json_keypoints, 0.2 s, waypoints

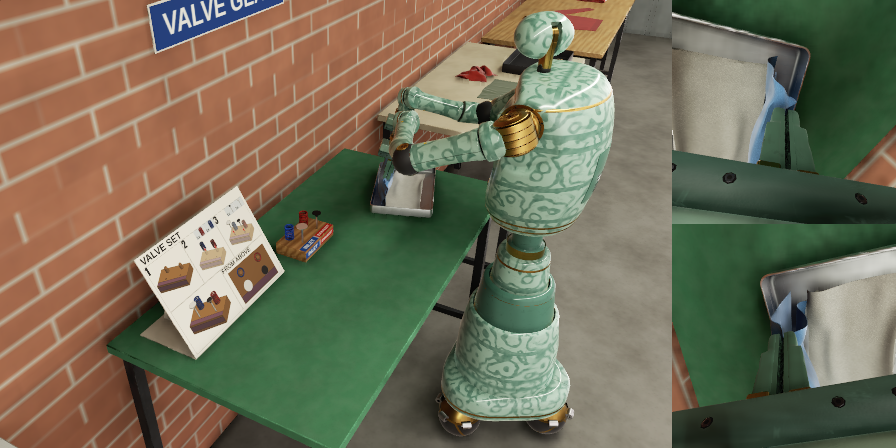R 576 -183 126, 25 9 -96, -91 -32 -26, 2. L 502 27 126, 25 9 -96, 91 32 27, 2. Base. Camera -260 1781 1151, 41 -74 -54, -88 -48 0
{"right": {"points": [546.6, -193.8, 242.1, 586.5, -179.2, 129.3, 566.3, -186.3, 123.4]}, "left": {"points": [472.2, 15.8, 241.5, 512.2, 30.2, 128.8, 492.6, 23.3, 123.0]}, "base": [0.0, 0.0, 0.000]}

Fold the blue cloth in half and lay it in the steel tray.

{"right": {"points": [529.9, -202.0, 222.5, 570.3, -188.4, 109.6, 547.4, -196.3, 103.2]}, "left": {"points": [457.0, 6.6, 222.2, 494.1, 20.3, 108.4, 475.7, 14.0, 103.4]}, "base": [0.2, -0.5, 0.000]}
